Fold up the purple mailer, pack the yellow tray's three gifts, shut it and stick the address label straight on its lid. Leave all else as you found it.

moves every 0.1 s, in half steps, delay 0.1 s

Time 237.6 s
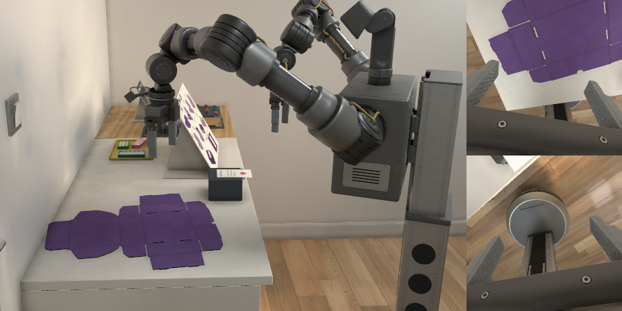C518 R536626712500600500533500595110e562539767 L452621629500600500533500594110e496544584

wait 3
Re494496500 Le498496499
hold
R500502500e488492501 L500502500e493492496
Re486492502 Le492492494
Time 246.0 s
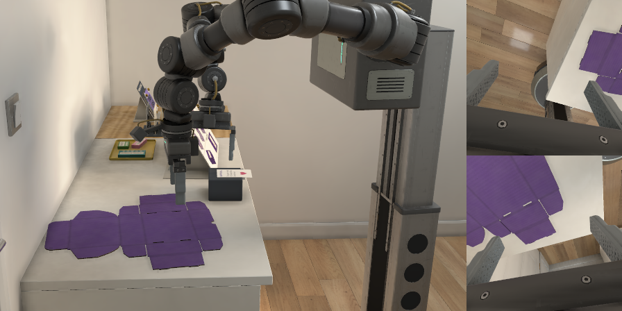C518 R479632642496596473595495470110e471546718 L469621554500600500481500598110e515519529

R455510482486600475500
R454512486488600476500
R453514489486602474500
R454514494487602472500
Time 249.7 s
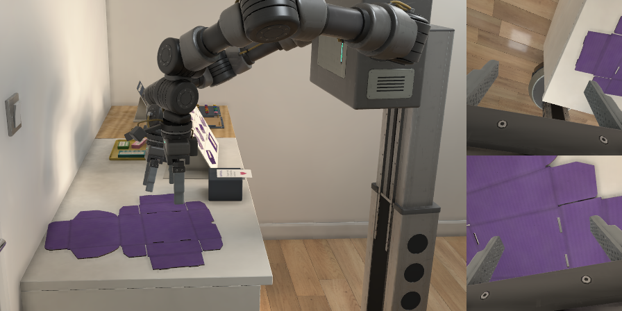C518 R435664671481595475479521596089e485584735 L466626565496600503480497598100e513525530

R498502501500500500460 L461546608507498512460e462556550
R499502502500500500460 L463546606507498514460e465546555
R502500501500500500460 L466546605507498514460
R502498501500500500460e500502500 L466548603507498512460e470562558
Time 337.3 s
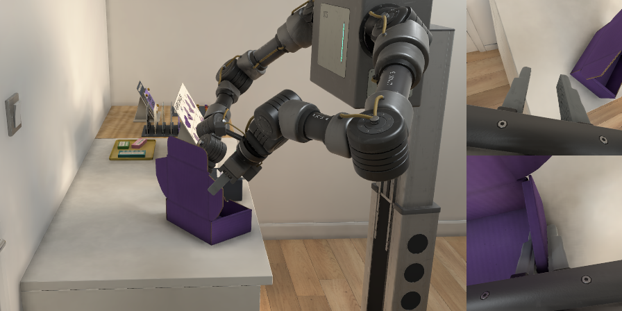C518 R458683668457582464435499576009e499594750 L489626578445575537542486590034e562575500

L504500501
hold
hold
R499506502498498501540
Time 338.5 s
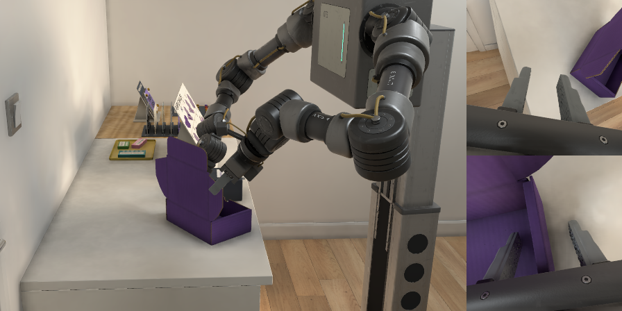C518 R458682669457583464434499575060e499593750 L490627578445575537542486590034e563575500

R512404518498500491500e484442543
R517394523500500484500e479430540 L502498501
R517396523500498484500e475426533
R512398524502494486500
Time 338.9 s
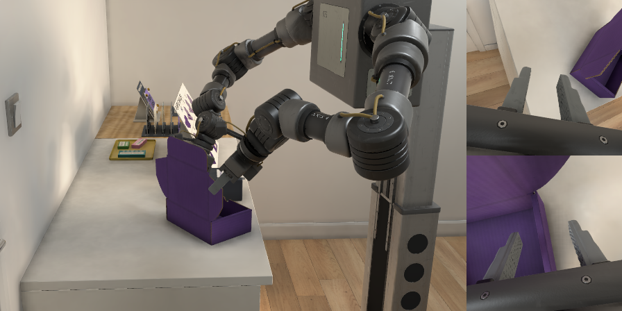C518 R462659674465586463434506575060e495580759 L490626578445575537542486590034e563575500

R503394519503490490500
R496392514503486497500
R495392511503484503500
R493390511503482505500
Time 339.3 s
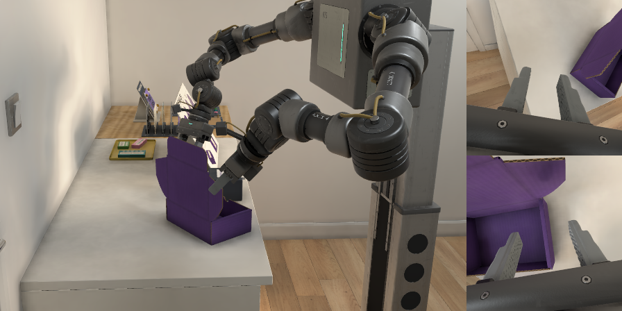C518 R461637677469587462427505569060e491566763 L489626578445575537542486590034e563575500

R491392510503482505500e488424513
R491392512503484505500
R491392510503484505500
R491394510503484505500
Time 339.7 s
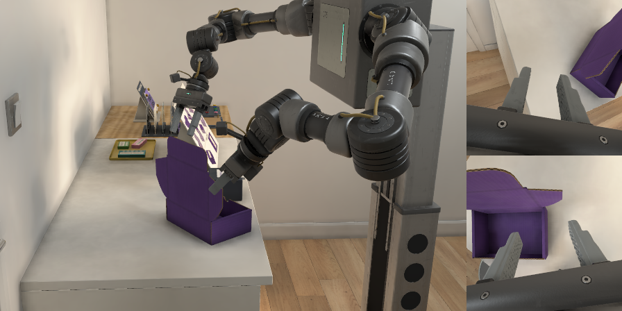C518 R459615679471587459420501560060e490551767 L489626578445575537542486590034e563575500

R494418507501486502500
R497460503
R500492500500498500500
hold
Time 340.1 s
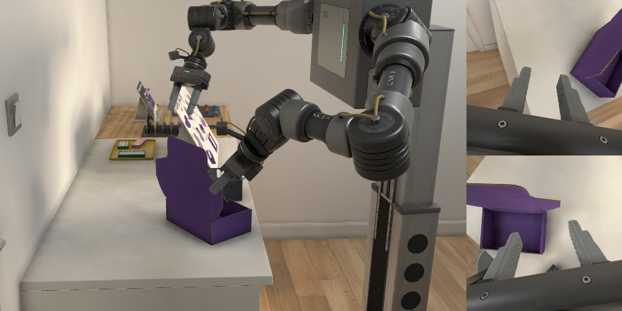C518 R459607680472587459417500556060e490545768 L490626578445575537542486590034e563575500

hold
R500500500 E508500
E528500
E558500
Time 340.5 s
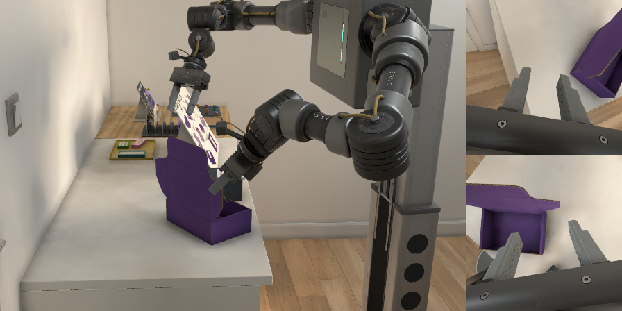C518 R459607680472587459417500556060e490545768 L490626578445575537542486590034e563575500

E590500
E620500
E643500
E658500
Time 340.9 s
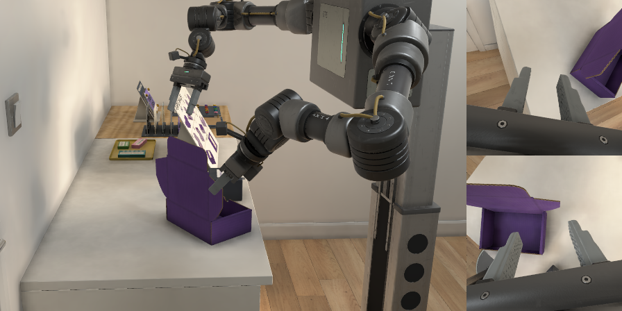C518 R459607680472587459417500556060e490545768 L489626578445575537542486590034e563575500

E662500
E657499
E641499
E617500
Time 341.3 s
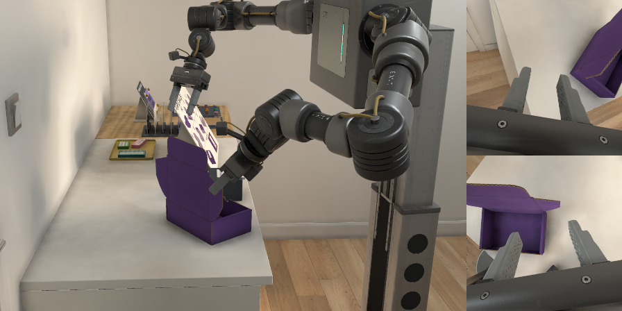C518 R459607680472586459417500556060e490545768 L490626578445575537542486590034e563575500

E585500
E550500
hold
hold
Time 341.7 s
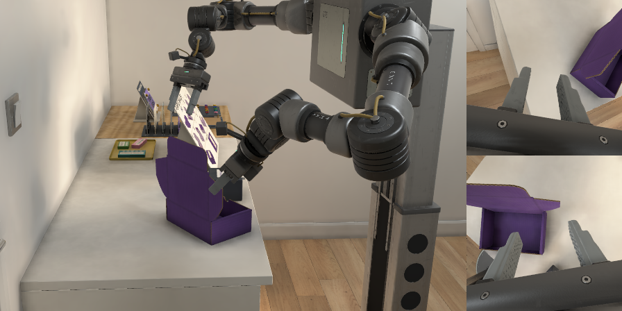C518 R459607680472586459417500556060e490545768 L490626578445575537542486590034e563575500

hold
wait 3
E498500
E486501
E465502
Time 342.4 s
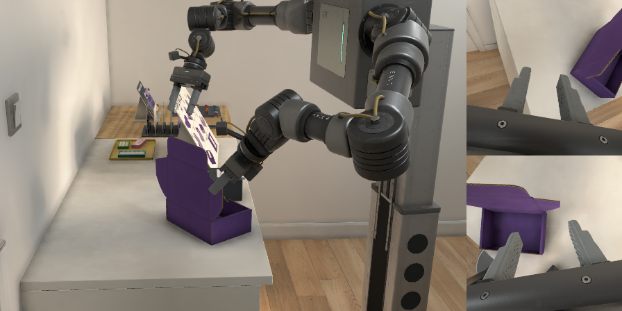C518 R459607680472586459417500556060e490545768 L489626578445575537542486590034e563575500

E438503
E410504
E383505
E361506
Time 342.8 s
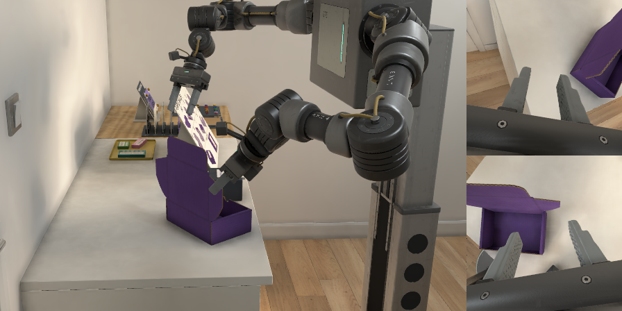C518 R459607680472586459417500556060e490545768 L490626578445575537542486590034e563575500

E343507
E331507
E324508
E323508
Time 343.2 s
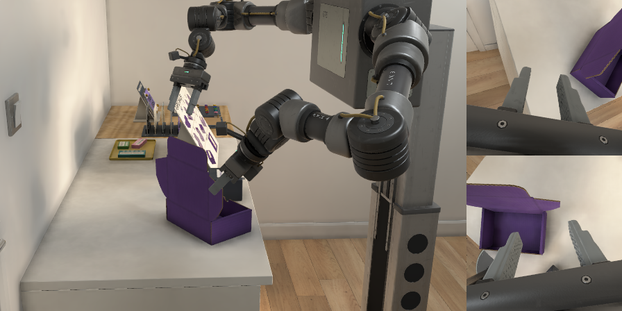C518 R459607680472587459417500556060e490545768 L489626578445575537542486590034e563575500

E329508
E342507
E360506
E381505
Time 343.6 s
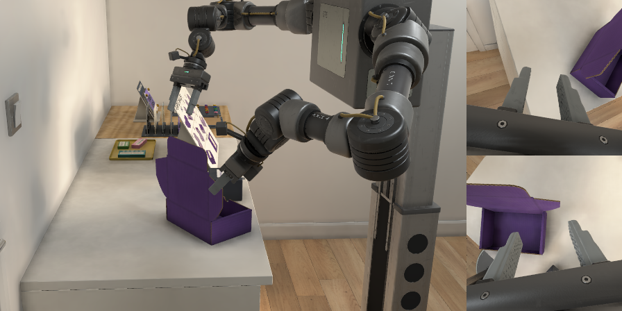C518 R459607680472586459417500556060e490545768 L489626578445575537542486590034e563575500

E408504
E438503
hold
hold
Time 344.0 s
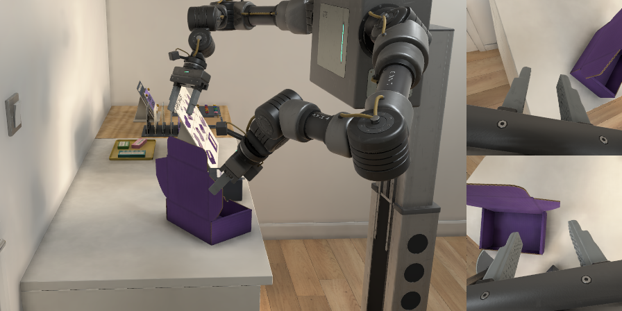C518 R459607680472586459417500556060e490545768 L490626578445575537542486590034e563575500

hold
hold
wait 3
B500500501
B500500505
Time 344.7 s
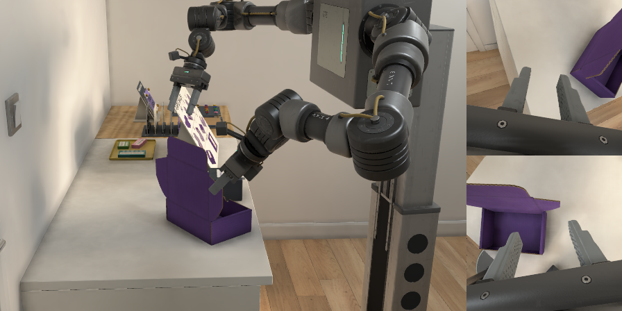C518 R459607680472586459417500556060e490545768 L490626578445575537542486590034e563575500

B500500513
B500500522
L501500497 B500500530
R501498496 B500500536
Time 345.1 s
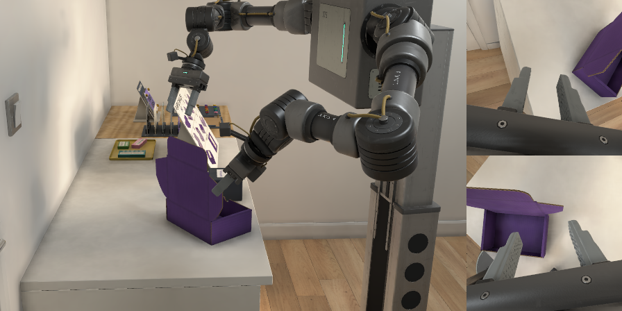C518 R457607672474586457414500551060e484545762 L494626572443575534536486592034e571575498

L501500497 B500500542
B500500549
L502500500 B500500555
R500500498 L502500500 B500500562
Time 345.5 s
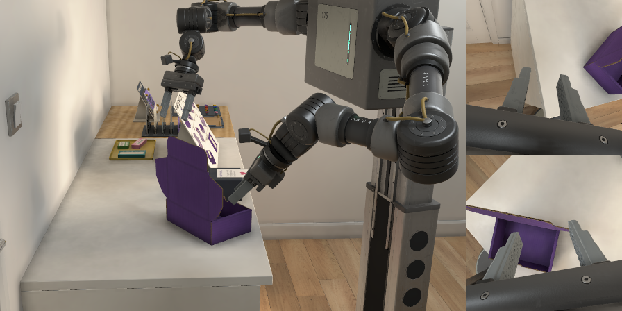C518 R456607656479586454409500541060e469545745 L503626561440575527526486596034e593575496

B500500566
L502500498 B500500572
B500500575
B500500580
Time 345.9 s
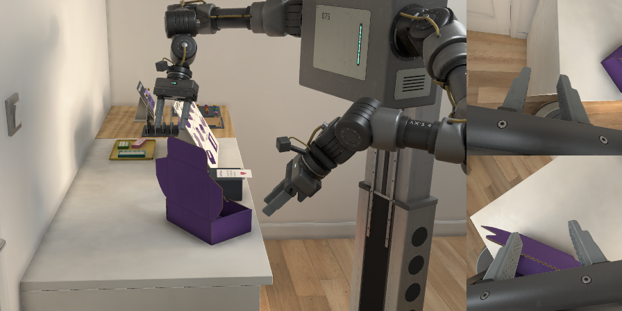C518 R457607628489587451402500522060e452545717 L523626544436575515506486599034e624575499

B500500581
L502500500500498500500 B500500583
B500500586
B500500587
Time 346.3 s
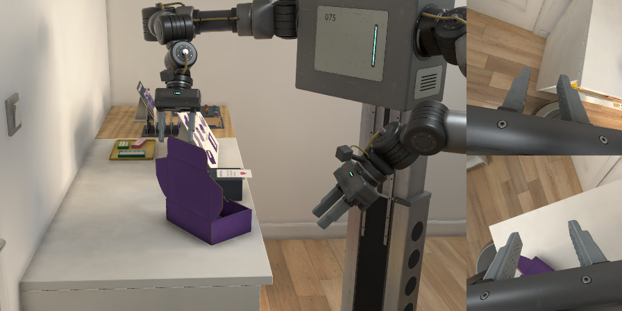C518 R468607592502587450400500495060e440545681 L554627529434575496479486597034e660575511

B500500589
B500500588
B500500587
B500500585
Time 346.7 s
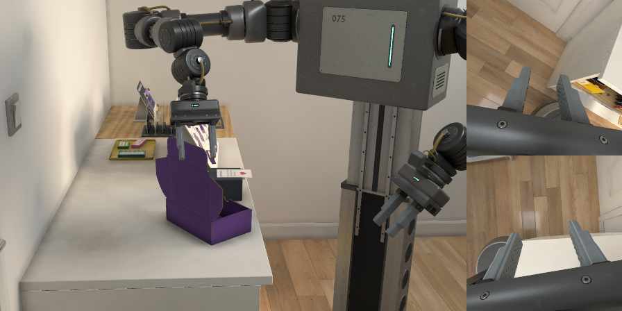C518 R484607565513587452404500473060e438545641 L582627523436575482458486590034e693575531

B500500583
B500500581
B500500576
B500500572
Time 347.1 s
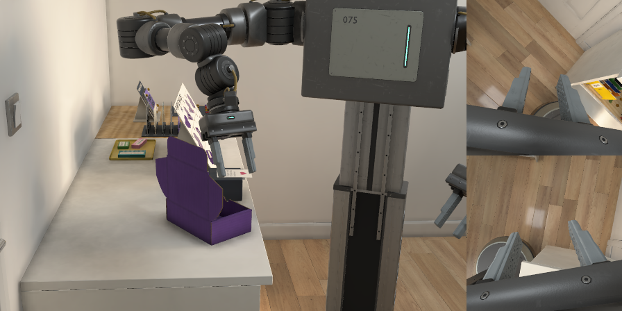C518 R511607539526587457414500449060e444545605 L616627524444575466436486575034e718575558

B500500568
B500500563
B500500558
B500500551
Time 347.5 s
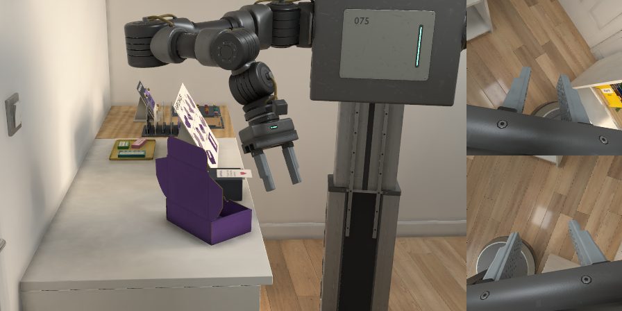C518 R530607527532587462424500435060e455545578 L637627529450575457424486564034e733575582

R498500501 L497500500 B500500545
B500500538
B500500530
L498498501500502500500 B500500523
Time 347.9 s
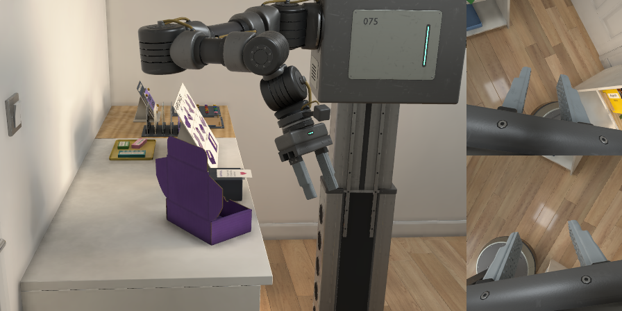C518 R546607520537587466432500426060e464545562 L652627535456575451417486554034e740575598

R496500502 L497498499 B500500516
B500500508
hold
hold
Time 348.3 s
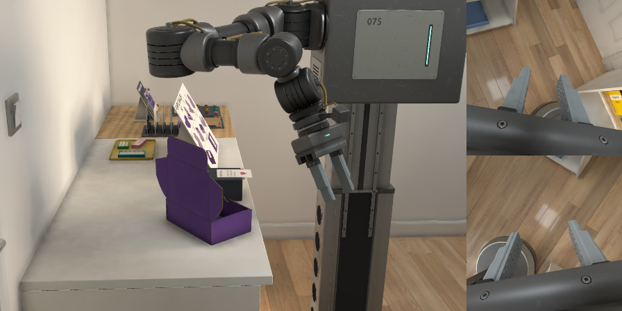C518 R551607518538587467435500424060e467545558 L656626538457575449415486551034e741575602

B499500500
B493500500
B483500500
B471500500
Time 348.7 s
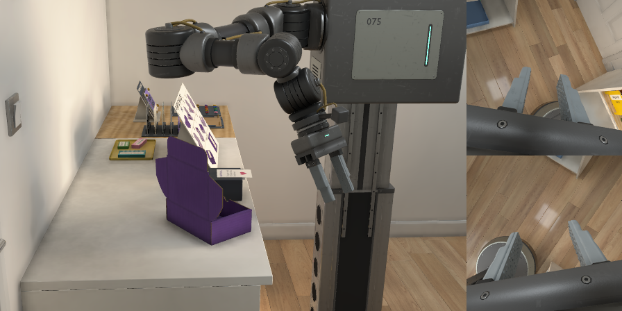C518 R551608519538587468435500424060e466545561 L656627538457575450415486551034e741575605

B459500500
B449500500
B442500500
B436500500
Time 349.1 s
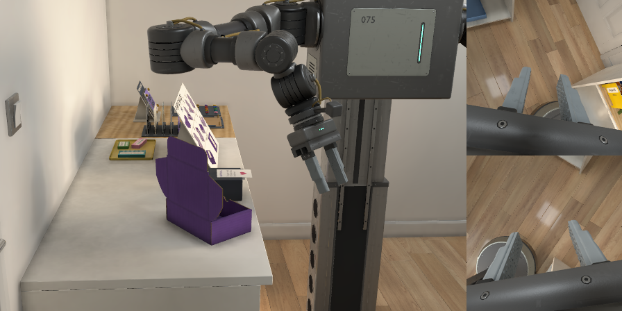C518 R549607540538587468436500424060e465545581 L654626560457575450415486551034e739575625

B432500500
B430500500
B431500500
B434500500
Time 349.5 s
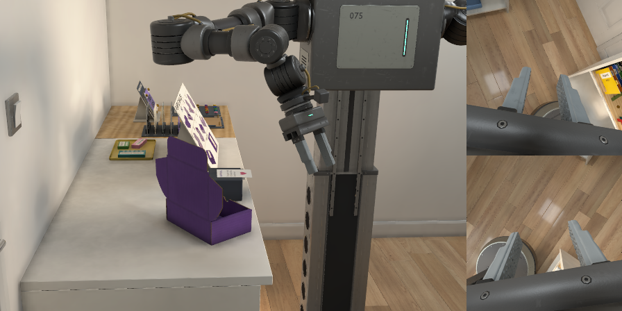C518 R547607565538587468436500424060e462545609 L652626585457575450415486551034e737575653

B440500500
B447500500
B456500500
B467500500
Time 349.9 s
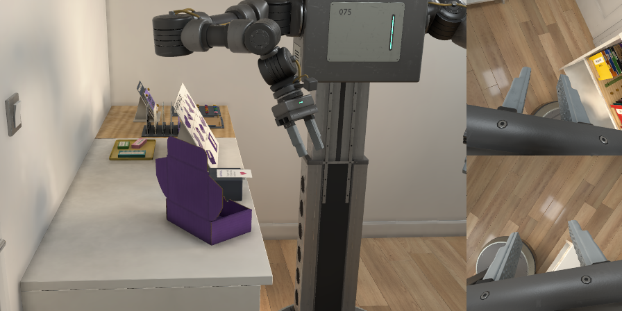C518 R545607590538586467436499424060e460545632 L650626610457575449415486551034e735575676

B478500500
B489500500
B497500496
B500500488
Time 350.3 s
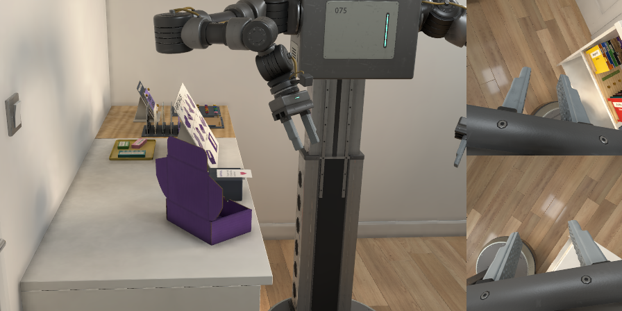C518 R544607598538586467435499424060e460545638 L649626618457575449415486551034e734575681

B500500477
R496500502 B501500466
L495496503 B500500457
B500500448
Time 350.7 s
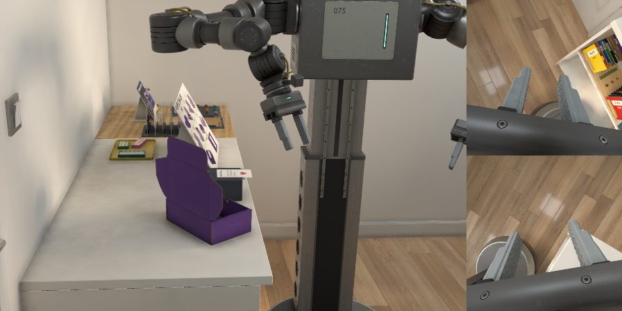C518 R535607601535587465430500429060e452545650 L641626613454575453419486557034e729575668

L497500499 B500500441
R498500501 B500500433
B500500426
L498500501 B500500421
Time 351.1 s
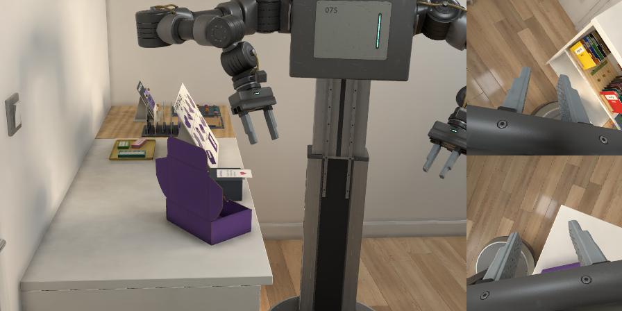C518 R509607615527587458417500445060e439545678 L615627604445575463433486573034e715575643

L497498503 B500500420
B500500417
B500500415
R500500500 L500500500 B500500416
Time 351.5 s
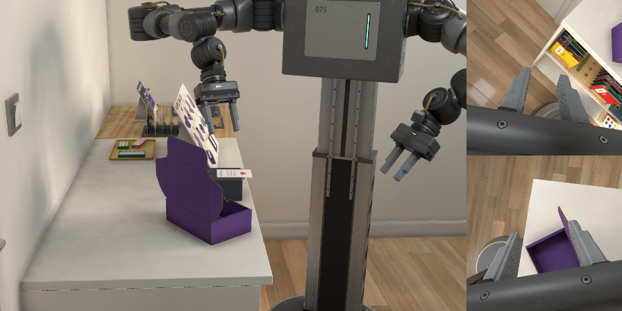C518 R484607637517586453406500466060e431545714 L585626602438575477452486586034e691575615

B500500419
B500500422
B500500427
B500500434
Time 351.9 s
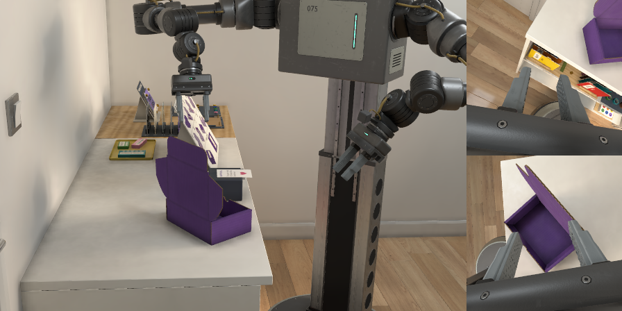C518 R467607660507586450401500485060e432545750 L559626605435575490470486594034e662575595

R503498499 B500500441
L503500499 B500500449
B500500459
R500500498 L504500499 B500500469
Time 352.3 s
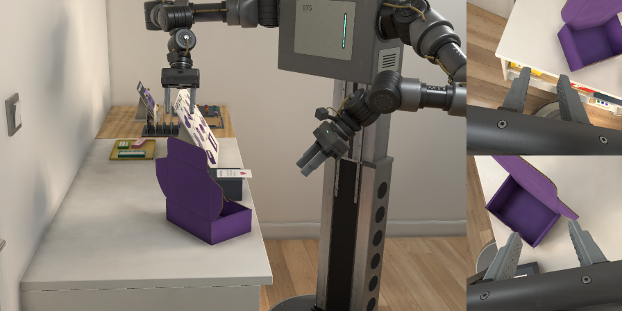C518 R458607681499586450400500502060e437545774 L539626612434575501486486598034e641575585

B500500478
R503500496 B500500488
L502500498
hold
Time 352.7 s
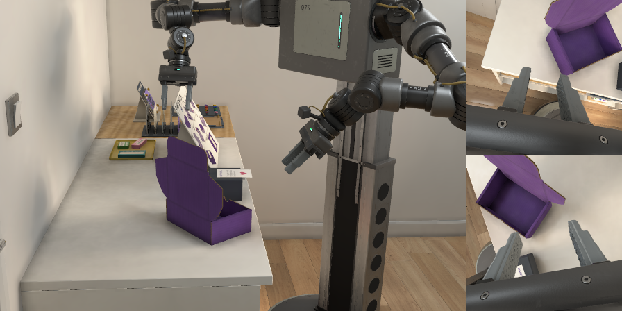C518 R455607688496586450400500507060e439545780 L532626614434575505492486599034e635575583

hold
hold
hold
R500502500
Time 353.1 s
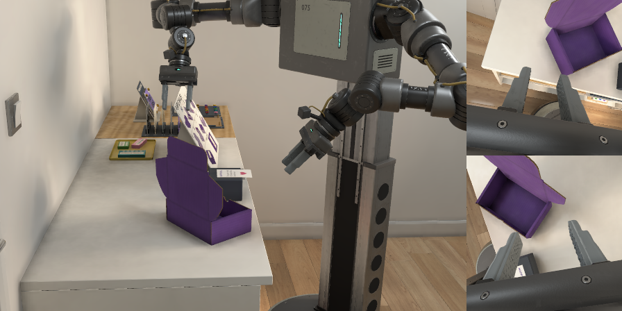C518 R455607688496587450400500507060e439545780 L533626614434575505492486599034e635575583

R500512500e500512500 L500512500e500512500
R500528500e500528500 L500528500e500528500
R500542500e500542502 L500544500e500542500
R500544500e500546500 L500546500e500546500
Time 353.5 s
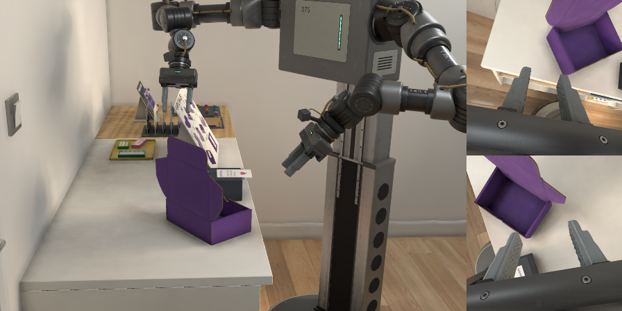C518 R455613687496586450400500507060e439550780 L533632614434575505492486599034e635580583

R500538500e500540500 L500538500e500540500
R500524500e500524500 L500522500e500526498
hold
hold
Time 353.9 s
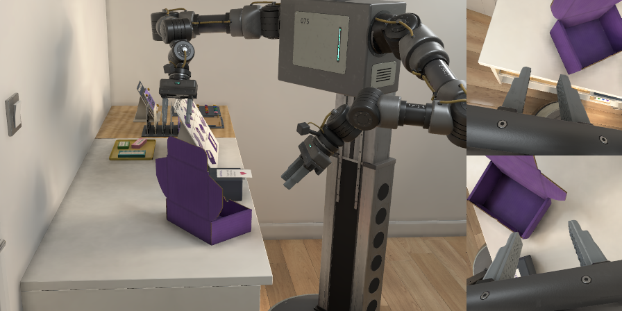C518 R455618687496586450400500507060e439556780 L533637614434575505492486599034e635586583

hold
hold
hold
R464508533505514497522
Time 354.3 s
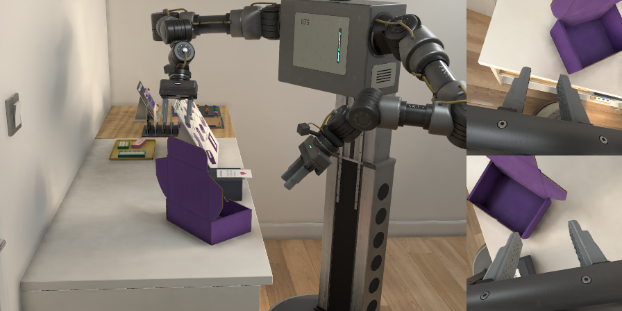C518 R455618688496587450400500508060e439555780 L533637614434575505492486599034e635586583

R431518566507528493500
R413524587508536491500
R419528588508534491500
R421530588510532491500
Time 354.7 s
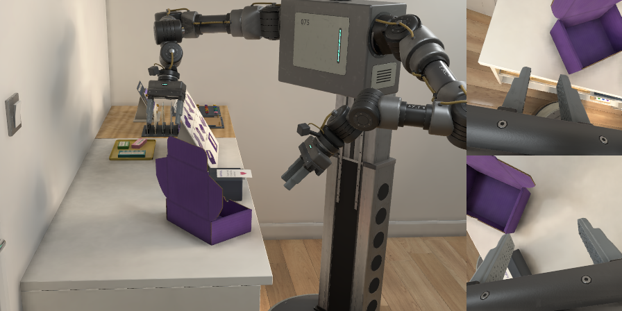C518 R440622703491589456404504529082e442556793 L533637614434575505492486599034e635586583

R425532589510530491500
R429534588509530493500
R433534590507530493500e520496550
R436536595507528493500
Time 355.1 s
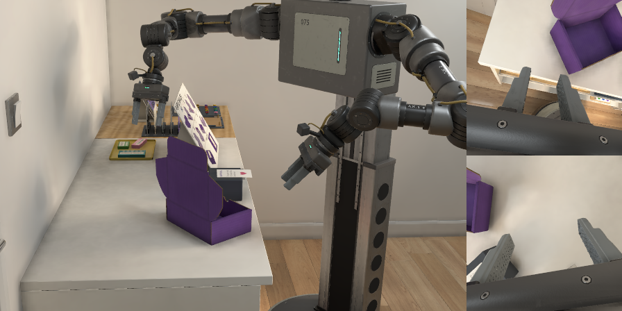C518 R423630723487593465415508551082e446557805 L533637614434575505492486599034e635586583

R436536597507528493500
R442540598509530493500
R444540596509530493500
R447540599507530493500
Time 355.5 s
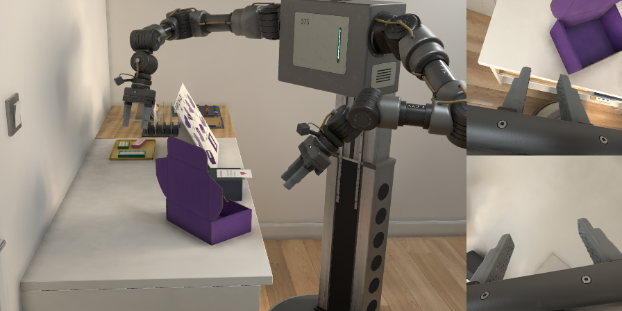C518 R412637741486595472426509566082e450557813 L533637614434575505492486599034e635586583

R451540601507528493500
R457542604509528493500
R461542605509530493500
R467542606508530491500
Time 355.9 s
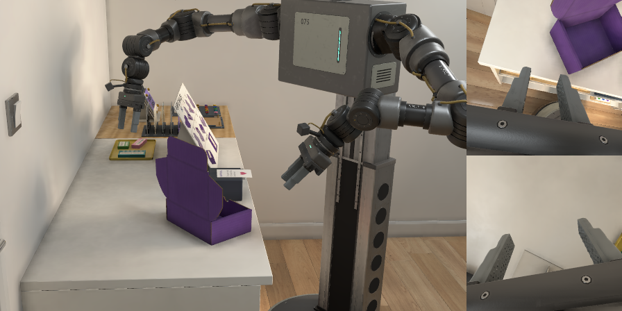C518 R402647765486597481444508582082e453558818 L533637614434575505492486599034e635586583

R470542607510532491500
R480544610510532491500
R488544612509534493500
R497542615510536491500
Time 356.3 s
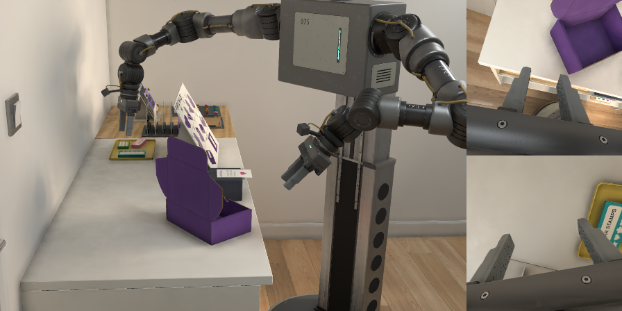C518 R398656788489599490465506594082e454560820 L533637614434575505492486599034e635586583

R510538611510536491500
R525536609511536492500
R534532601511534492500
R526520565507522495500
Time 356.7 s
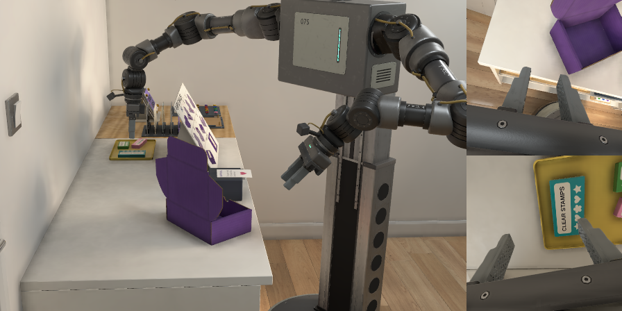C518 R403664810494600499490500599082e457561824 L533637614434575505492486599034e635586583

hold
R502500500
hold
hold
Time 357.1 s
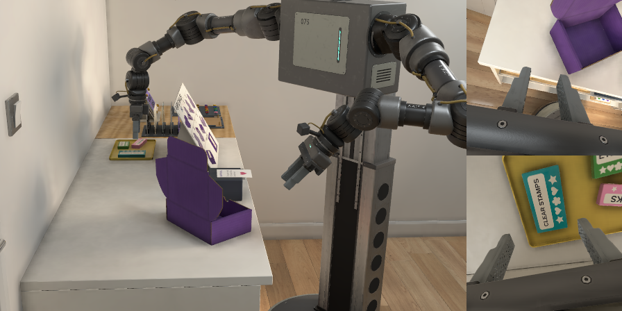C518 R404664811494600500491500600082e458561825 L533637614434575505492486599034e635586583

hold
R502498500
R504496503
hold
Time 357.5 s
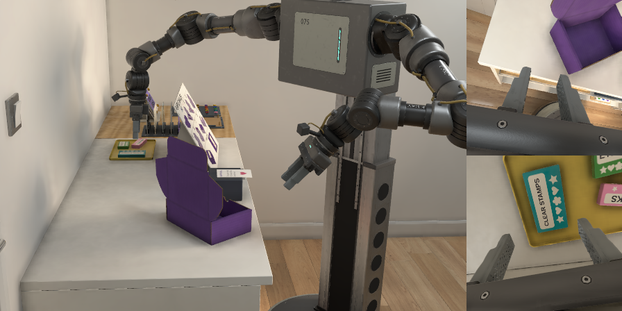C518 R404664811494600500491500600082e458561825 L533637614434575505492486599034e635586583

hold
hold
R485536504500502498489e484516471
R473568506
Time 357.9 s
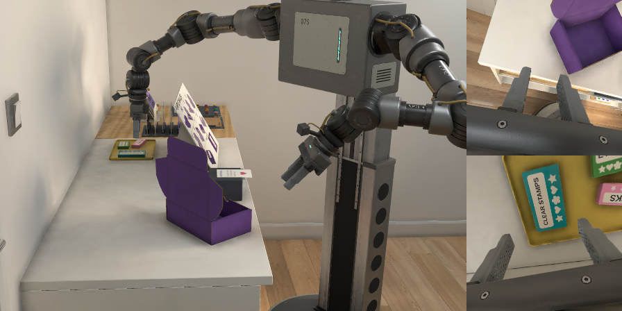C518 R403668812495600500492500600078e457562823 L533637614434575505492486599034e635586583

R469580505
R479574507
R489564504
R498550502
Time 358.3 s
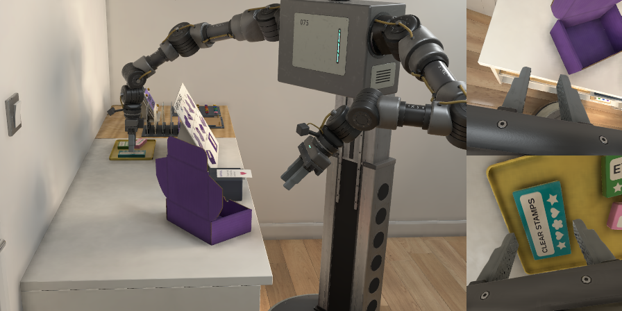C518 R399683813496600500492500600071e452574812 L533637614434575505492486599034e635586583

R502528500
hold
hold
hold
R500498500500500500483
